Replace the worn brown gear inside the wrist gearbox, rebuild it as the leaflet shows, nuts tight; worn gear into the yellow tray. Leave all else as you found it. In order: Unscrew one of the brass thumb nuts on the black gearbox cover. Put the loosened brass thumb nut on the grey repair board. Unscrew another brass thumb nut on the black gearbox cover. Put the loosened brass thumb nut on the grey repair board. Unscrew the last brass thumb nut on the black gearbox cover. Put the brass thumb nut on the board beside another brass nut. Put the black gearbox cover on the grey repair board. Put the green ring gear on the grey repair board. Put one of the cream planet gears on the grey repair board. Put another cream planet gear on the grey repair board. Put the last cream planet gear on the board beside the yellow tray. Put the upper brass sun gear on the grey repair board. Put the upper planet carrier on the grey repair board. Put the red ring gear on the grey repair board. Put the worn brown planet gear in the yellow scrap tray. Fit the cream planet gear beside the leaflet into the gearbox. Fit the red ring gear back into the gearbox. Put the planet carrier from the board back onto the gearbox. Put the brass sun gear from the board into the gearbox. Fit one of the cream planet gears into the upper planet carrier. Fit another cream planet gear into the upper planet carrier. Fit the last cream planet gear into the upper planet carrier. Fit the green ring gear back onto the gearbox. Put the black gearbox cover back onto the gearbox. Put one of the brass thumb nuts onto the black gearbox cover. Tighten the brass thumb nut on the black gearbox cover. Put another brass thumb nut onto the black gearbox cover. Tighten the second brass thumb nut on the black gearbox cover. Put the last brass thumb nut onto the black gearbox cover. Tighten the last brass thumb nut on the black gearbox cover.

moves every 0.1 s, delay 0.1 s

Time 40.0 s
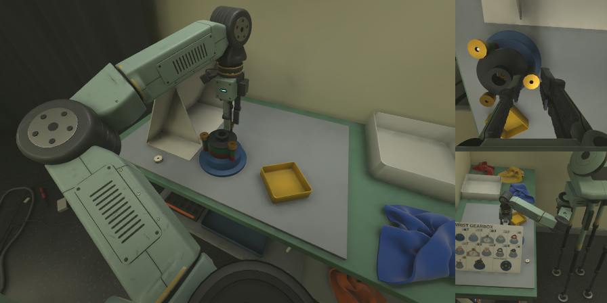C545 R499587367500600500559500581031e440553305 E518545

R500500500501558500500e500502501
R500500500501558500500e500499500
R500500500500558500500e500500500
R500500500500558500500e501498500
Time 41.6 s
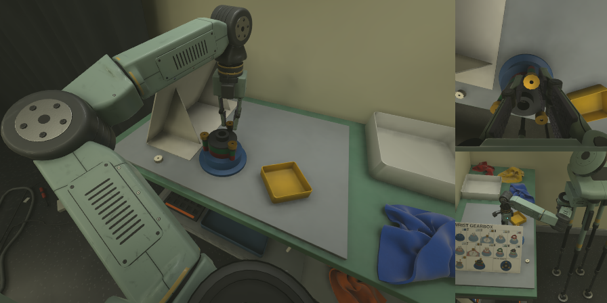C545 R499587367500600500600500506025e441545301 E518545

R501500500500442500500e500499500
R501500500500440500500e500501500
R501500500500441500500e500503502
R501500500500440500500e500498499
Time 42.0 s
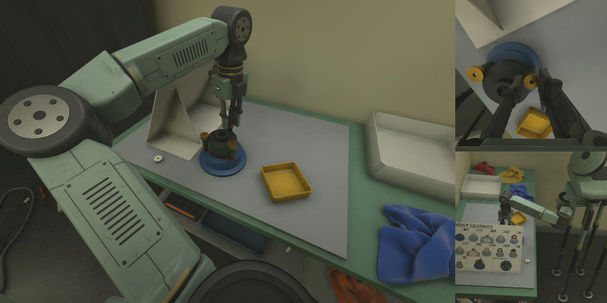C545 R499587367500600500560500580025e441544301 E518545

R501500500500441500500e500500500
R501500500500442500500
R501500500500446500510e503488494
R500500500500463500506
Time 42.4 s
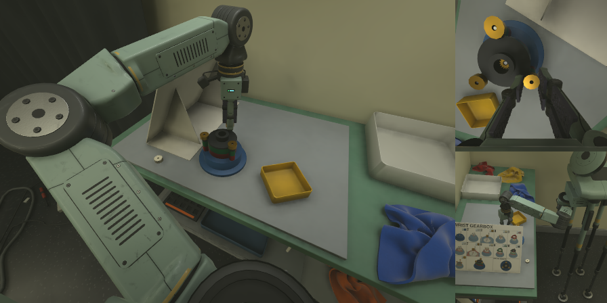C545 R499587367500600500477500597025e442541299 E518545

Re498505502
R499500501500514500500e495519509
R500500501500537500500
R500500500500547500500
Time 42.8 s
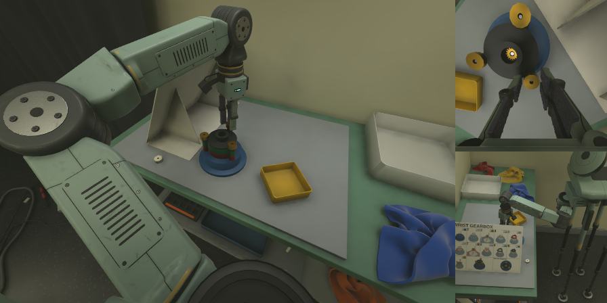C545 R499587367500600500464500593031e441544301 E518545

R500500500500547500485e498510504
R500501500500533500500
R500500500500512500500
R500500500500483500500
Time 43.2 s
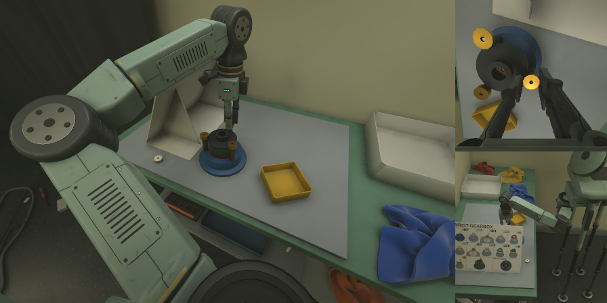C545 R499587367500600500524500597025e440549303 E518545

R500500500500460500500
R500500500500450500500
R500500500500452500500
R500499500500469500500
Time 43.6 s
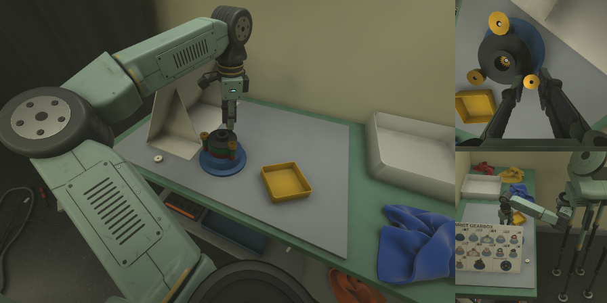C545 R499587367500600500470500595024e441542300 E518545

R500498500
hold
R500499500500500500500
hold
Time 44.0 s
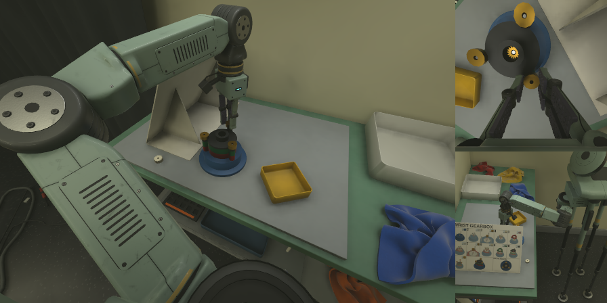C545 R499586367500600500453500588024e442541299 E518545

hold
R500493500
R501486500500502500500
R504480499500510500500
R508479497500521500500
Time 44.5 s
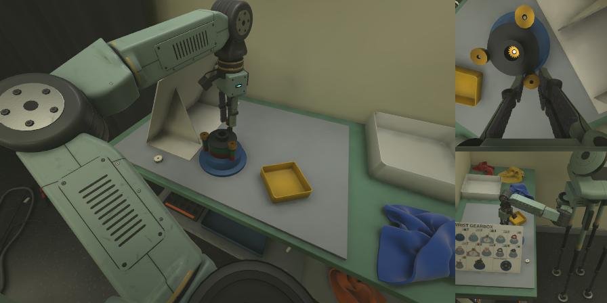C545 R499583367500600500453500589024e443539299 E518545

R513487496500534500500e503508510
R517498495500545500500
R519509494500550500500
R519515494500551500500
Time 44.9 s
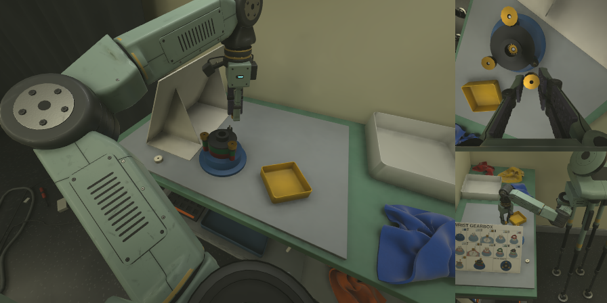C545 R506578365500600500509500600024e444544305 E518545

R518519494500549500500
R519523494500549500500
R519526494500550500500e502519512
R519527494500550500500e503513509
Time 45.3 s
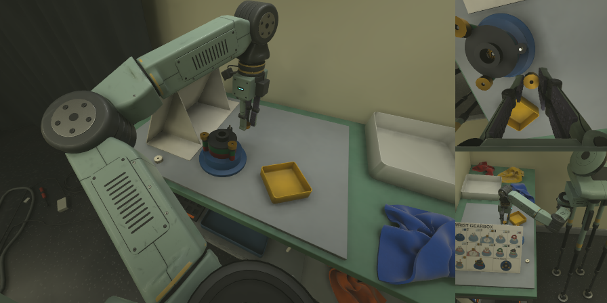C545 R514587363500600500574500567024e445553311 E518545

R519529494500550500500e503517510
R518528495500549499500e503510507
R518527494500550499500e504509507
R518526494500549500500
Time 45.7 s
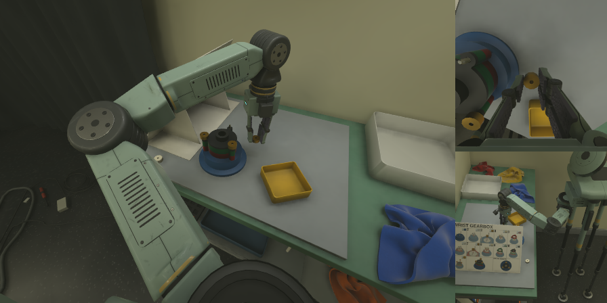C545 R522600360500600500600500498024e447558314 E518545

R514523495500539500500
R511520497500529500500
R505513498500515499500
R502508499
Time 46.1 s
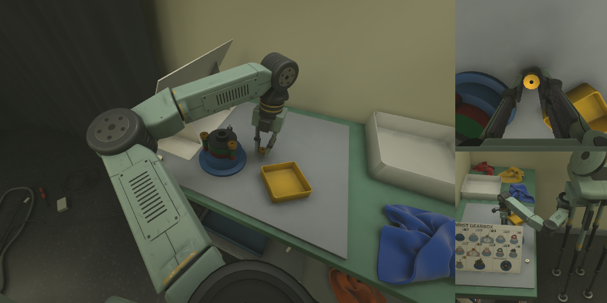C545 R527609358500600500586500449024e448564318 E518545

R500504500
hold
hold
R500501500500500500512
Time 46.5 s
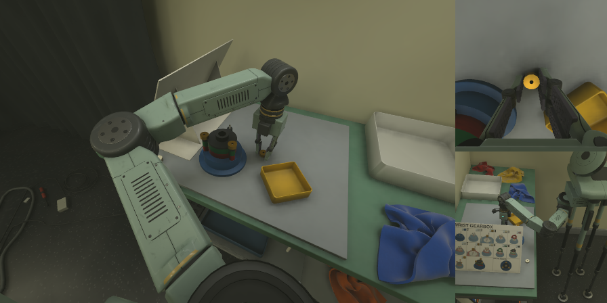C545 R528610358500600500585500447024e448565318 E518545

hold
hold
hold
hold
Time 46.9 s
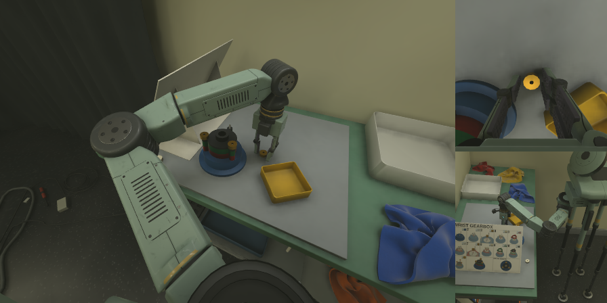C545 R528611358500600500585500447036e448565318 E518545

hold
R500496500
R500490500
R499484500500505500500e501487497
R497480499500515500500e501479494
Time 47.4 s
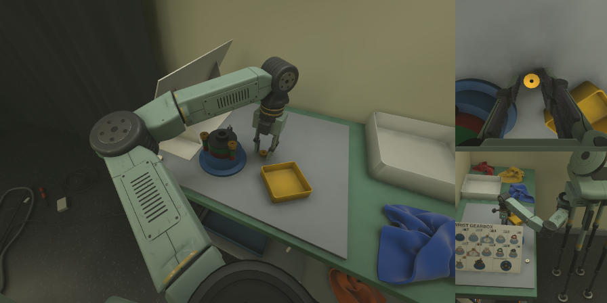C545 R528609358500600500585500447036e448564318 E518545

R494476497501528500497e499484494
R491475495500540500500e496489493
R487474494500547500500e494486489
R483473492500549500500e491491488
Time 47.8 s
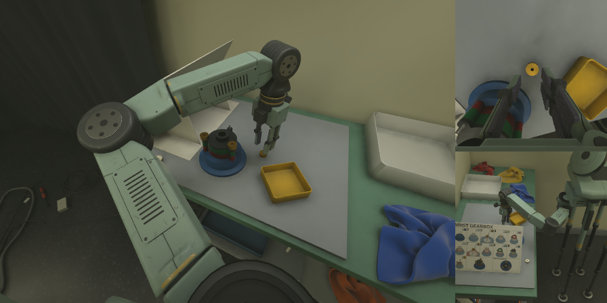C545 R525598357500600500551500414033e447556313 E518545

R482474490500549500500e490489486
R481477490500549501500e490492487
R480478490500550501500e489490484
R480482490499549500500e488492483
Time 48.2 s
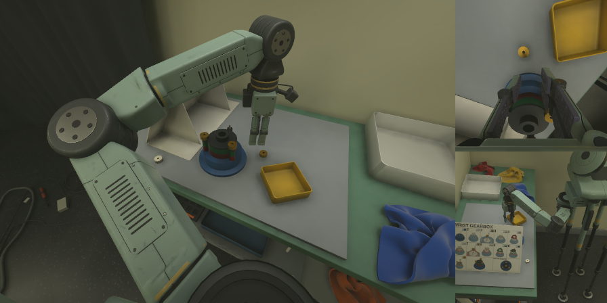C545 R518588353500600501489501401033e443553309 E518545

R481486490500549500500e488495484
R480491489500550501500e488496483
R480495490500550501500e487497482
R480498490499550500500e487498482
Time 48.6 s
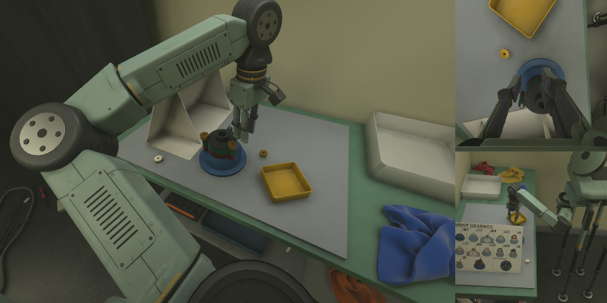C545 R509582349500600501425501433033e438551301 E518545

R483500491499544500500e488496481
R487502493500534500500e491500487
R491502495500522501500
R496501498500510501500
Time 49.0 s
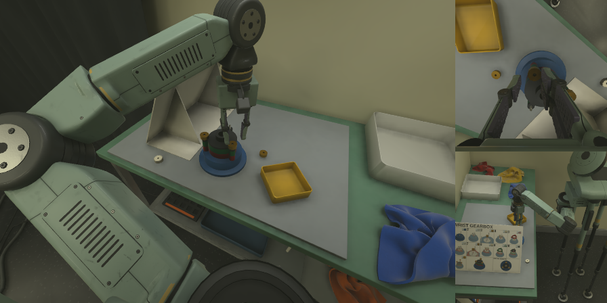C545 R502581345500600500400501491033e433550294 E518545

hold
hold
hold
R500507500
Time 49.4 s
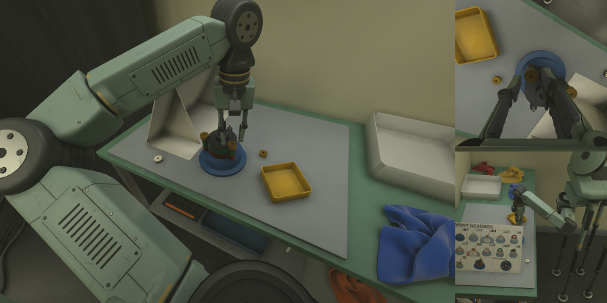C545 R501582344500600500400500500033e432551294 E518545

R500513500
R500515500
R500513500
R500507500
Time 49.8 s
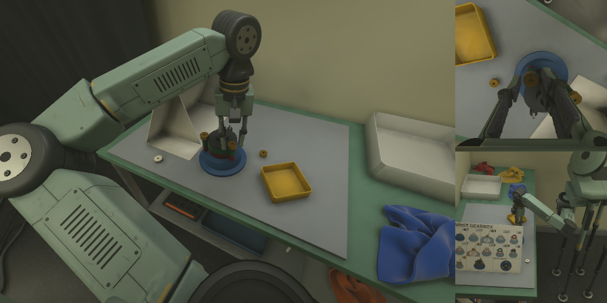C545 R501587344500600500400500500033e431553294 E518545

R500502500
hold
R500500500500501499483
hold
R500500500500500500500
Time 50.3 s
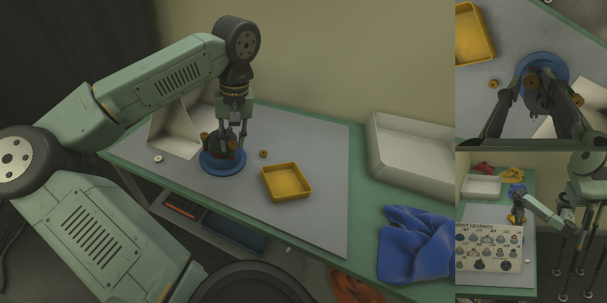C545 R501588344500600500400500500032e431555294 E518545

hold
hold
hold
hold
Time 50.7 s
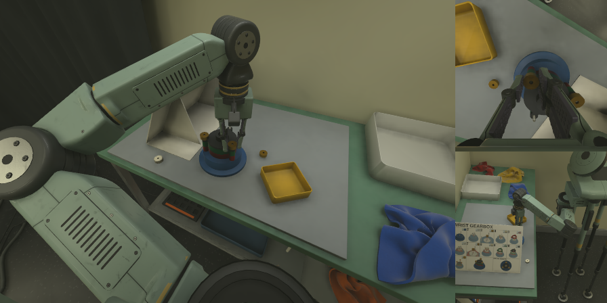C545 R501588344500600500400500501025e431555294 E518545

hold
hold
hold
R500500500499475500500
R500500500499450500500e503474485
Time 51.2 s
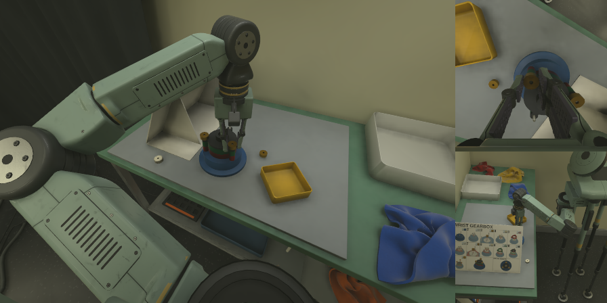C545 R501588344500600500400500497024e431555294 E518545

R500500500500440500500e503476486
R500500500500439501500e502486492
R500500500500439500500e501497499
R500500500500440500500e500502501
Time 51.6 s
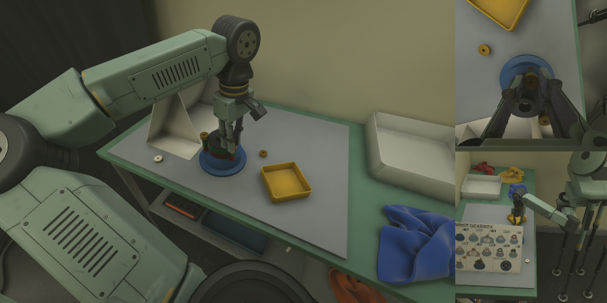C545 R501588344500600500439500421024e432546290 E518545

R500500500500440500500e500499500
R500500500500440500500e500499500
R500500500500439500500e500501501
R500500500500441500500e500500499
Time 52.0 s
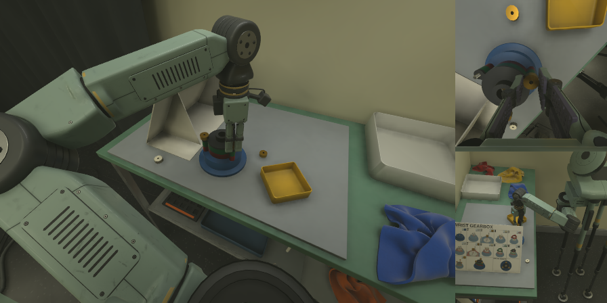C545 R501588344500600500525500403024e432546290 E518545

R500500500500441500500e500498498
R500500500500440500500e500501501
R500500500500440500500e499501500
R500500500500441500500e500498498
